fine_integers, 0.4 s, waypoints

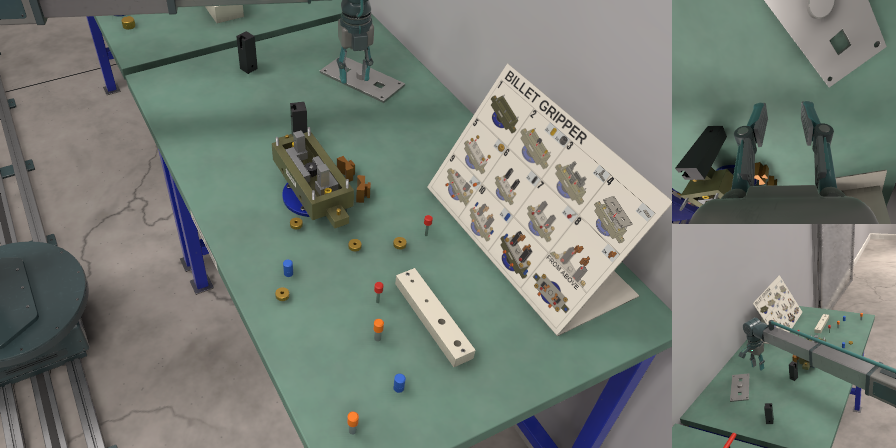R 931 -355 91, 0 0 -100, 96 -27 0, 40. Base. Camera 265 -1537 1027, 32 61 -73, 89 -46 0
93118,-35519,9113,-25018,-18965,52,3960,0,0,0

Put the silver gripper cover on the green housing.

99659,-27078,5640,-25818,-17888,77,3978,0,0,0
